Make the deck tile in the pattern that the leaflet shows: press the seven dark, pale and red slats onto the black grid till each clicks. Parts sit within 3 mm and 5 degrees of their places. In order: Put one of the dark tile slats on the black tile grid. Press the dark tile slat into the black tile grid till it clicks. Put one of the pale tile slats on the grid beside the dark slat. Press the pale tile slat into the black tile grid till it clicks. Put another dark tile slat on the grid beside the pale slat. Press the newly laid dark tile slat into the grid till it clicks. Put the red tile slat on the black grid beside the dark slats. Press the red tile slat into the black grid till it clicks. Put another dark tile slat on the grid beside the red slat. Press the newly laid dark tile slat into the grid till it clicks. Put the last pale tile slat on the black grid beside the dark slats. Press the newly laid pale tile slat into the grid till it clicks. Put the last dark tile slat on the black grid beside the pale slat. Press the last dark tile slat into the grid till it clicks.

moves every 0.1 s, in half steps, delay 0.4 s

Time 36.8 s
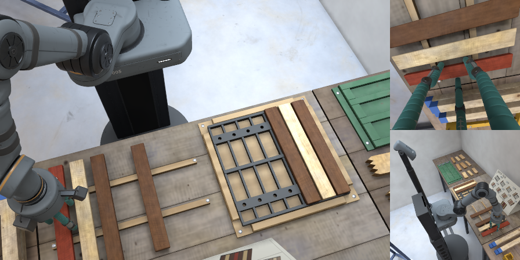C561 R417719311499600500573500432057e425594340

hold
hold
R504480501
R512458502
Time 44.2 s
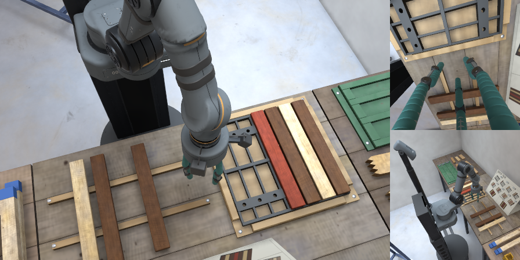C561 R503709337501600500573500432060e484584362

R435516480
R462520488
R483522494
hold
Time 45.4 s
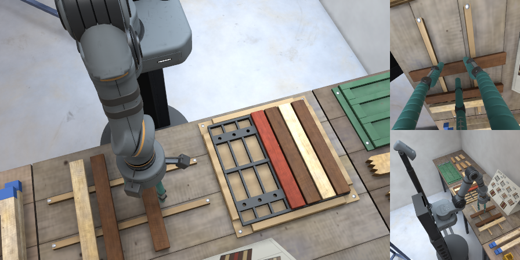C561 R472714328500600500573500432061e465586351

R500504500
hold
R500500500500500500483
R500500500
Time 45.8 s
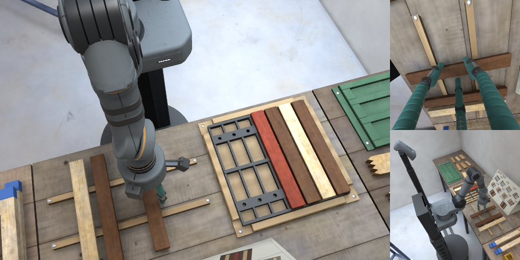C561 R472718328500600500573500432060e466589346

hold
hold
hold
hold
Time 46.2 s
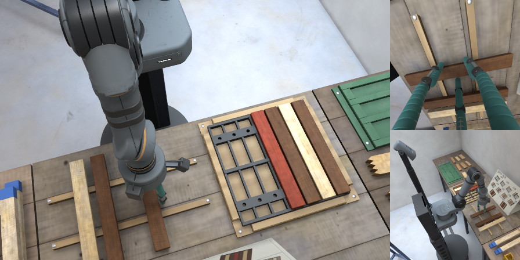C561 R472719328500600500573500432058e466589346

hold
hold
hold
hold
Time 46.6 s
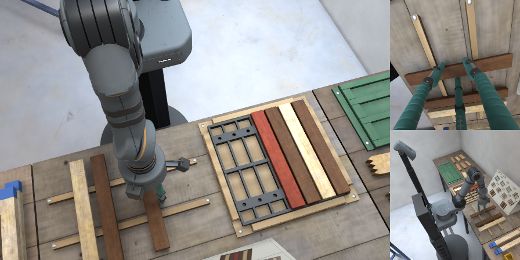C561 R472719328500600500573500432055e466589346

R504478501
R512456502
R540448513
R569452523
R592470528
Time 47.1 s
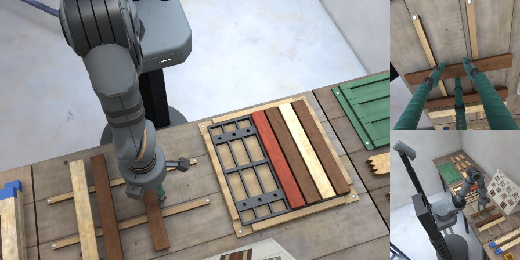C561 R472719328500600500573500432054e466589346

R604490530
R606500532
R606500532
R604500532
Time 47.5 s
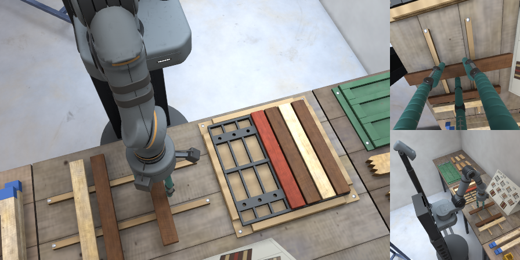C561 R480709330500600500573500432054e469583357

R606500532
R606500532
R606500532
R604500532
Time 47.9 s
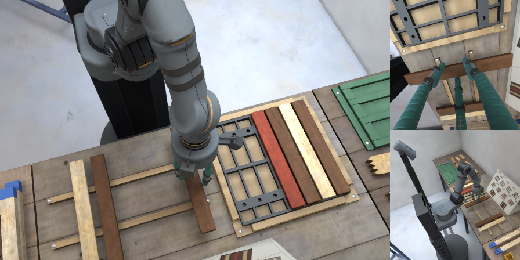C561 R502708337499600500573501432054e484584363

R600500531
R586506526
R569512521
R544520513
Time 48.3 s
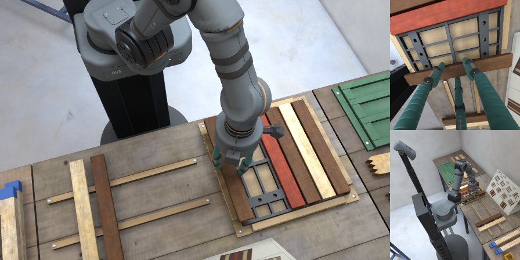C561 R526708344499600500573501432054e499587368

R519522506
R504514501
hold
hold
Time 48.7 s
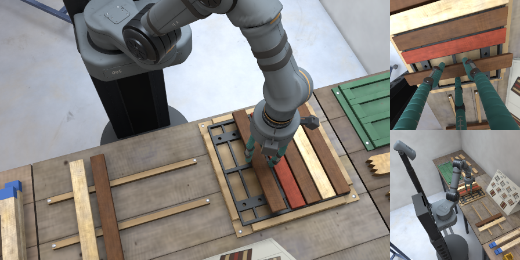C561 R544709350499600500573501432054e512592372

hold
R500504500
R500508500
R500512500
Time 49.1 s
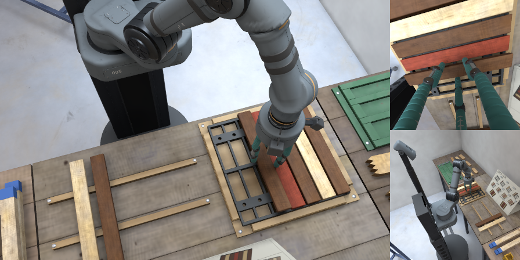C561 R547712351500600500573500432054e515593371

R500514500500500500510
R500510500500500500507
hold
hold
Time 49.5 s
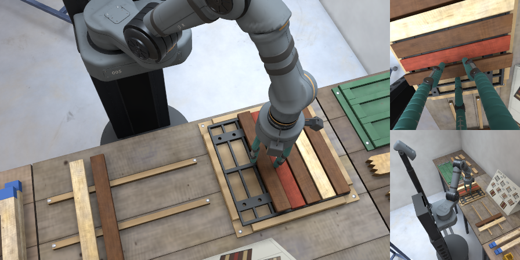C561 R547713351500600500573500432054e515594371

hold
hold
R498492500
R494486499500500500485
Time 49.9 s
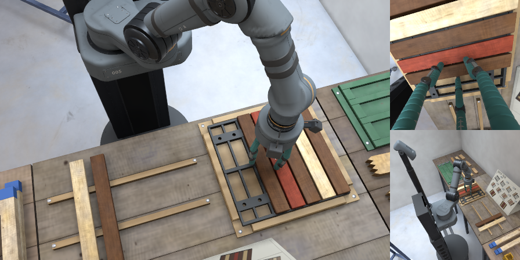C561 R547715351500600500573500432061e516595370

R477490493
R464500488
R473510490
R490514498
R500520500
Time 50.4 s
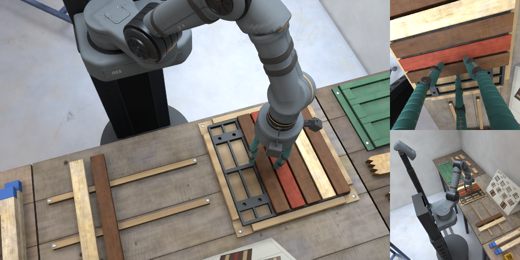C561 R546714351500600500573500432059e515594371

R500524500
R500526500
hold
hold
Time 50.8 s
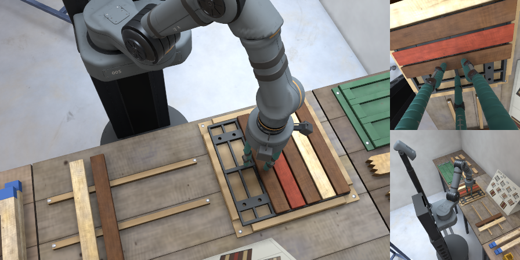C561 R541715349500600500573500432046e513593369

R502506500499500504514
R496486499
R469468491
R436460483
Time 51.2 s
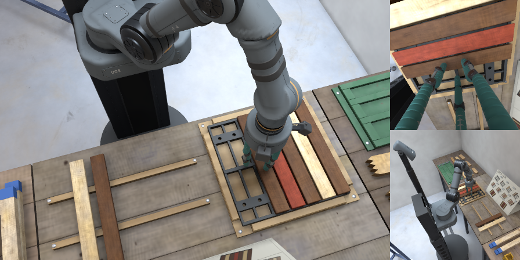C561 R541715349502600500573499432046e513594368

R412472471
R399490466
R394500468
R392500467
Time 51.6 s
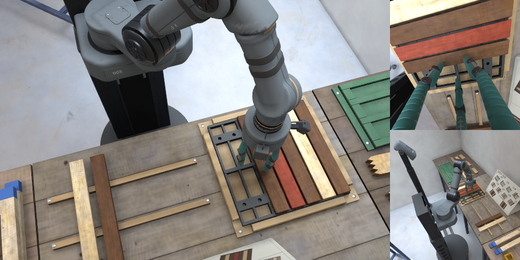C561 R537711348500600500573500432060e510591370

R392500467
R392500467
R392500467
R392500467
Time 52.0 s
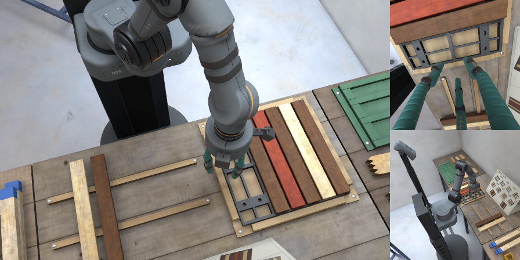C561 R515709341500600500573500432060e495586366

R392500469
R392500467
R392500467e421500475
R392500467
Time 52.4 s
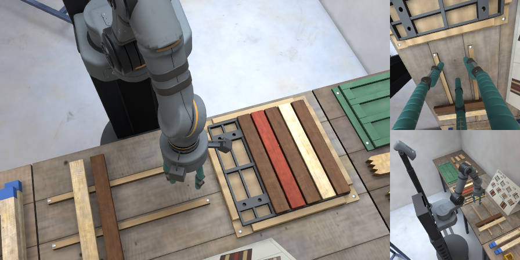C561 R492709334501600500573500432060e479584361

R392502467
R392502467
R392500467
R396502468
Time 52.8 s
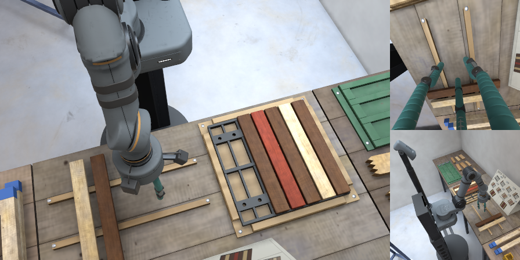C561 R468709327500600500573500432060e462583355

R410508471
R429514477
R456520487498498502500
R479524494
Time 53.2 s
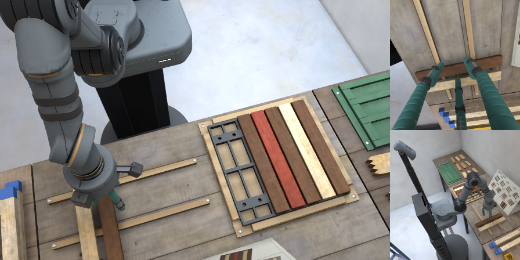C561 R445709320501600500573500432060e446584351

R494516499
hold
hold
R498504498500502502500
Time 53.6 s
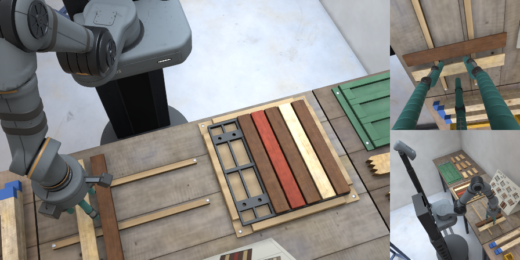C561 R432712316501600500574500433060e435587346

R499508496
R499514496502502500500
R500516500
R500518500500500500500
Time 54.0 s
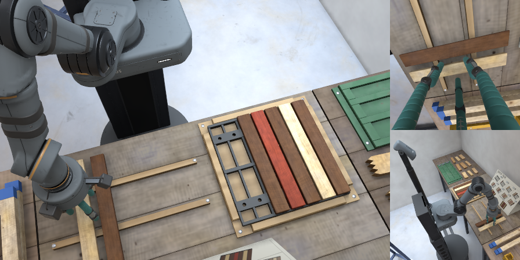C561 R431714316500600500574500432060e435588345

R500516500
R500510500
hold
hold
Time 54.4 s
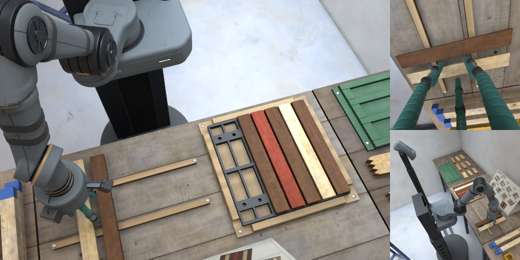C561 R431717315500600501573501431060e435590342

R500500502500500500483
hold
hold
hold
hold
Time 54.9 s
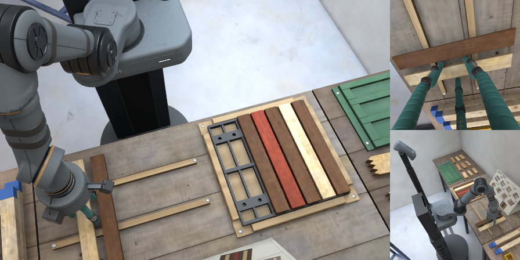C561 R431719315500600500573500432060e434591340

hold
hold
hold
hold
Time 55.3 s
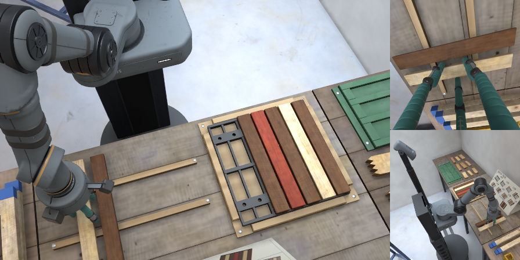C561 R431719315500600500573500432055e434591341

hold
R504480501
R512458502
R538448512
R565452520
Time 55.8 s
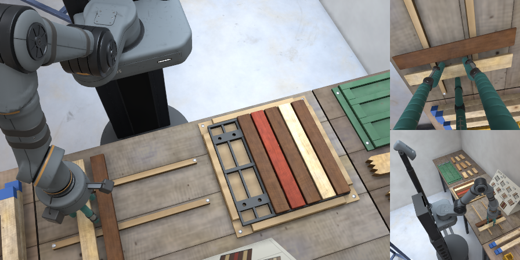C561 R431719315500600500573500432054e434591341

R586470526
R600488531
R604500532
R604500532
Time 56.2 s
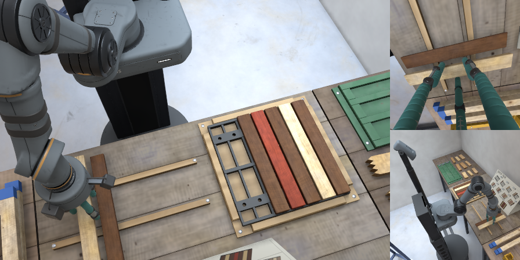C561 R434712316500600500573500432054e438587347

R602500532
R602500532
R604500532
R604500532
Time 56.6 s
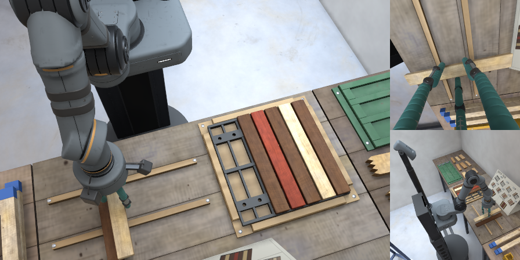C561 R455708323499600500573501431054e452583353

R604498532
R602498532
R602500532
R602500532
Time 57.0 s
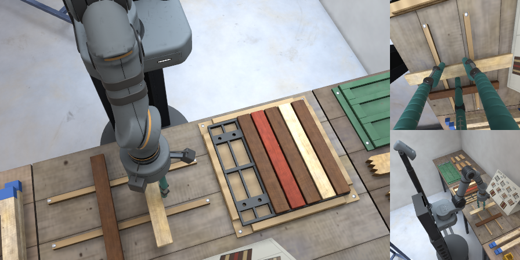C561 R477708329499600500573501431054e467583357

R604500532
R604498532
R602500532
R596502530
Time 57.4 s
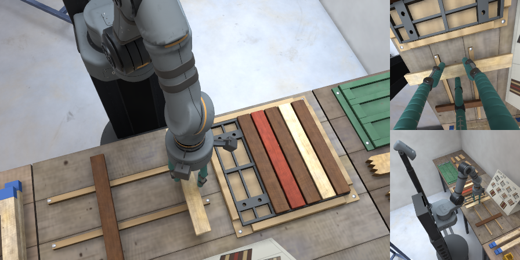C561 R499708336499600500573501431054e483584362

R583508525
R567512520
R540518513
R517522506
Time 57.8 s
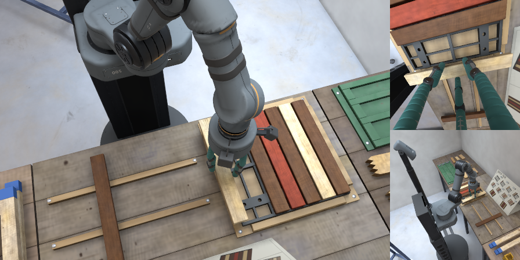C561 R522708343499600500573501431054e497586367

R504514501
R498504500500500498500
hold
hold
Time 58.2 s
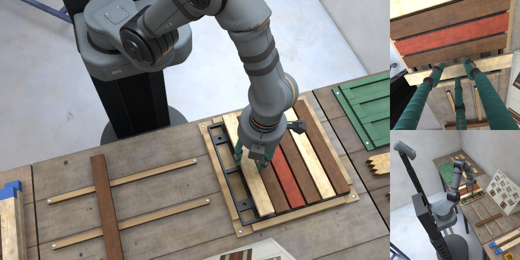C561 R536711348499600500573501432054e508590369

R500502498
R500506498
R500510498
R500514500498500500510
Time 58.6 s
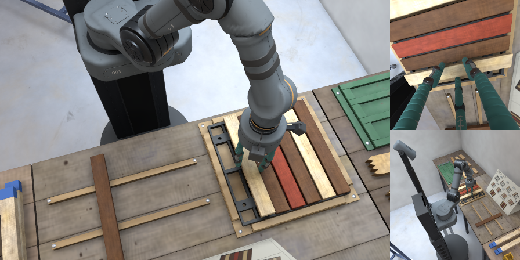C561 R537713348500600500573500432054e509591369

R500510500498500500507
hold
hold
hold
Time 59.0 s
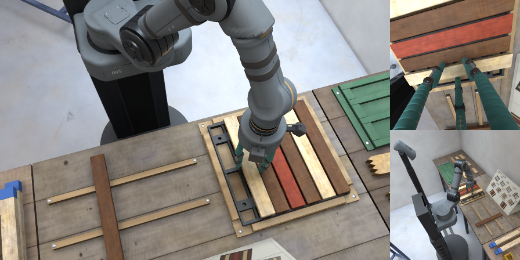C561 R537714347500600500573500432054e509592368

hold
R498494500
R494488499500500500485
R477492495
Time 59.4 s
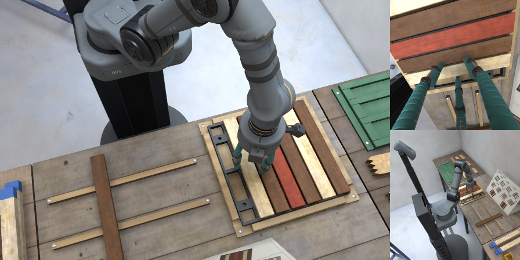C561 R537715347500600500573500432061e510592368

R463500492
R473508492
R491514496
R500522500
R502526500
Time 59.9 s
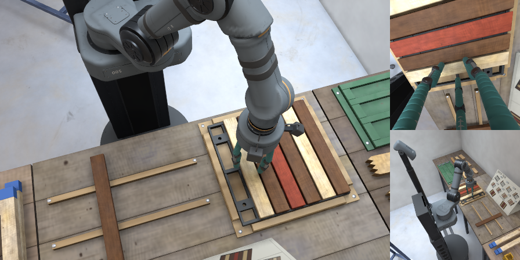C561 R535714347500600499573500432054e508591368

R502526500
hold
hold
R502506498499500504514
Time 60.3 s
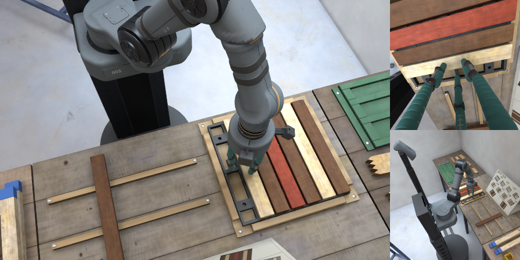C561 R531715346500600500573499432046e507591366

R496486497
R471468490
R438460483
R412474473
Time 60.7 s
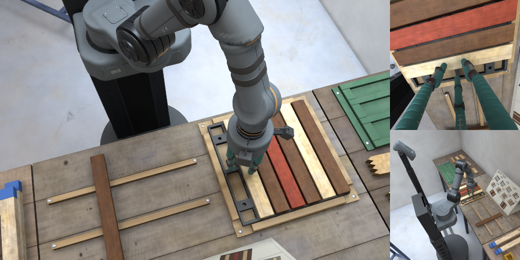C561 R531715346501600500573499432046e507591365

R399490466
R395498466
R392500467
R392500467
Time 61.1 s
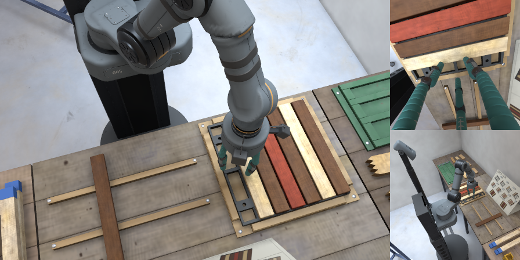C561 R525710344500600500573500432060e500587367

R392500467
R392500467
R392502467
R392502467
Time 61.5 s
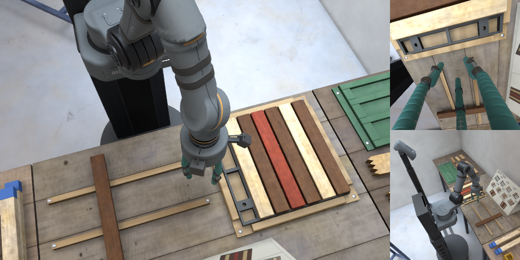C561 R502709337500600500573500432060e484584362

R393500465
R395500466
R398502468
R412508473
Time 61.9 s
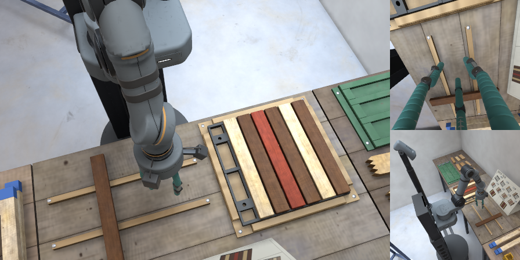C561 R479709330501600500573500432061e468583357

R429516477
R456522487
R479522494
R494514499
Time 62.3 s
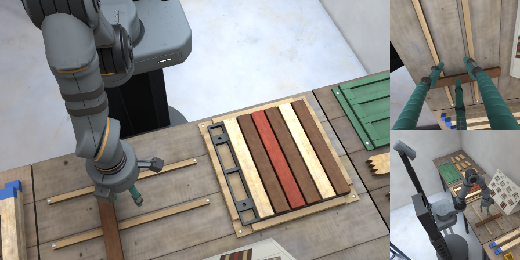C561 R453709322501600500573500432061e449584351

hold
hold
hold
R500510500
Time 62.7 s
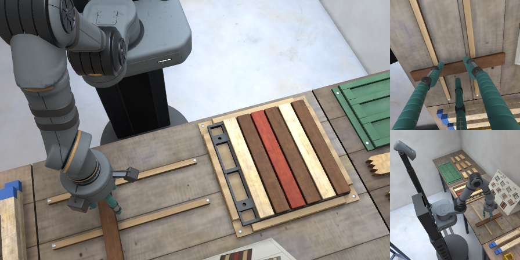C561 R445713320500600500573500432061e445587347

R498520500500498500500
R498524500
R498522500
R500512500
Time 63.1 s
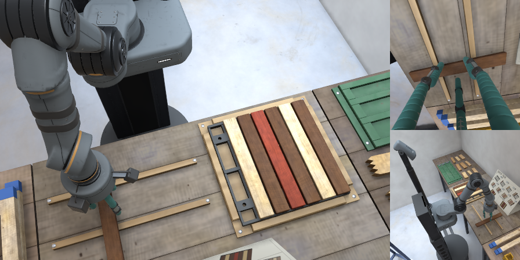C561 R445714320500600500573500432061e445587346

hold
hold
R500500500500500500483
hold
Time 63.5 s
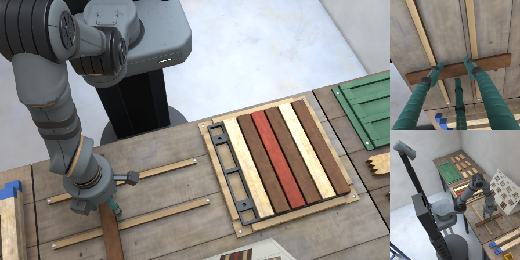C561 R444718320500600500574500432060e445590342

hold
R500502500
hold
hold
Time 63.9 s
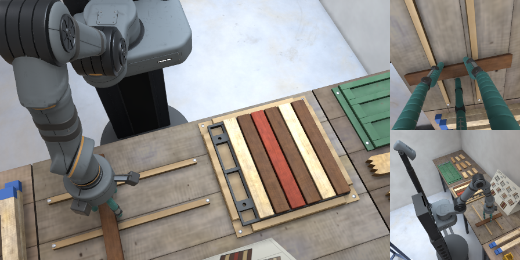C561 R445719319500600500574500432059e445590342

hold
hold
hold
hold
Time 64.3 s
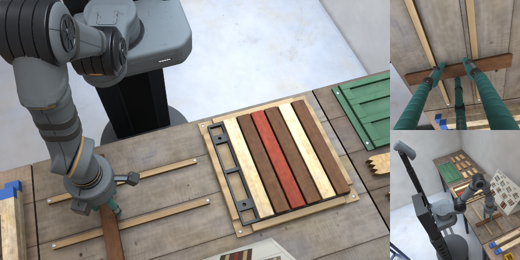C561 R445719319500600500574500432055e445590342

R504480501
R511458504
R536448512
R563452519e536472553
